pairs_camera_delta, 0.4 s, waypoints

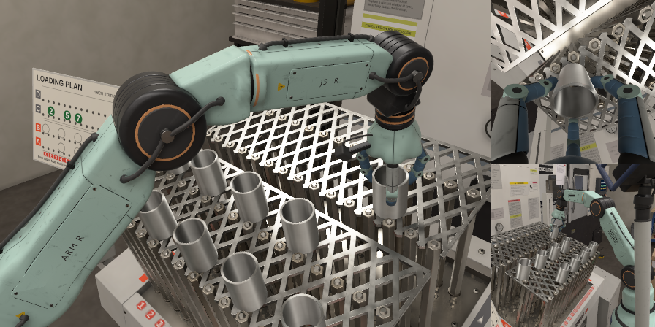R 263 38 796, 19 73 66, 24 -69 69, 54, tips 0 -34 146, 32 20 146, -29 17 145. Base. Camera 1616, 1 -87 -49

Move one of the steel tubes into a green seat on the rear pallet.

position x=-1 y=+3 z=+0 rotation rx=+0.0 ry=+0.1 rz=-0.1 grip=+2 thumb thumb_x=+0 thumb_y=-2 thumb_z=+0 index index_x=+2 index_y=+2 index_z=+0 middle middle_x=-2 middle_y=+2 middle_z=+0
